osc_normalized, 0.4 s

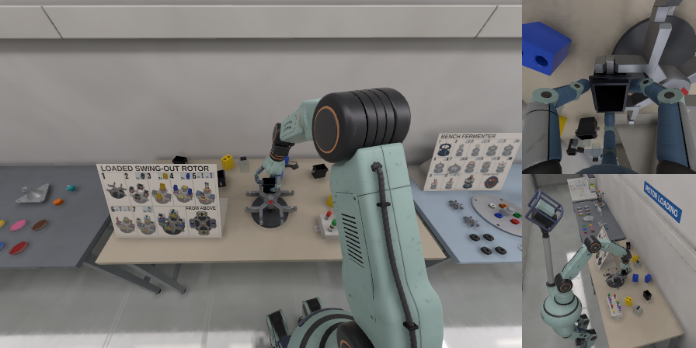R 532 23 92, 4 21 -98, -71 69 12, 62, tips 0 -39 146, 34 21 147, -33 20 146. Base. Camera 51 188 683, 66 -18 -73, -27 -96 0

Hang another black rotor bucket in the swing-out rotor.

[0.000, 0.000, 0.069, 0.000, 0.000, -0.028, 0.06, 0.000, 0.000, 0.000, 0.001, -0.008, 0.000, 0.000, -0.008, 0.000, 0.000, 0.000, 0.000]
